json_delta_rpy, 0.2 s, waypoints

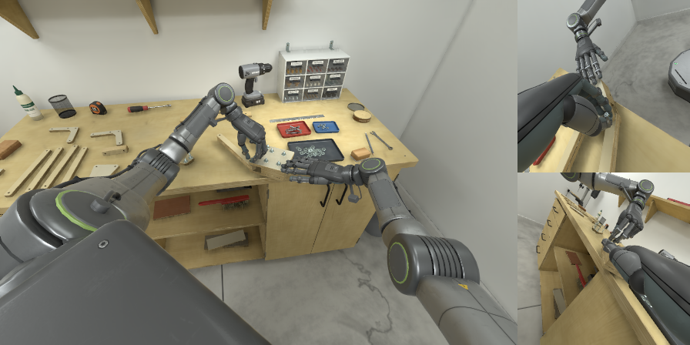R 682 244 910, -3 39 -92, -10 92 39, 27, tips 66 123 89, 30 164 123, 5 172 131, -20 166 123, -47 145 104. L 643 468 980, -1 1 -100, -29 96 1, 10, tips 18 -42 148, 28 -68 149, 7 -70 148, -12 -50 67, -26 -49 61. Camera 123 52 1545, 58 42 -70, 59 -81 0

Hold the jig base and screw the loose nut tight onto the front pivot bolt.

{"right": {"position": {"x": -0.8, "y": -0.5, "z": -4.3}, "rotation": {"roll": -1.6, "pitch": 0.2, "yaw": 0.0}, "grip": 0.11, "index": {"index_x": 0.3, "index_y": 0.9, "index_z": -0.9}, "middle": {"middle_x": 0.1, "middle_y": -9.5, "middle_z": 7.4}, "ring": {"ring_x": 0.3, "ring_y": -0.3, "ring_z": 0.0}, "little": {"little_x": 0.0, "little_y": 0.4, "little_z": 0.3}}, "left": {"position": {"x": -1.2, "y": -0.8, "z": -0.5}, "rotation": {"roll": -0.3, "pitch": -0.6, "yaw": 24.0}, "grip": 0.17, "thumb": {"thumb_x": -0.1, "thumb_y": 4.8, "thumb_z": -0.6}, "index": {"index_x": 0.0, "index_y": -6.4, "index_z": 0.1}, "middle": {"middle_x": 0.0, "middle_y": -3.3, "middle_z": 0.7}, "ring": {"ring_x": 0.0, "ring_y": 0.7, "ring_z": 4.6}, "little": {"little_x": 0.1, "little_y": 0.7, "little_z": 3.6}}}
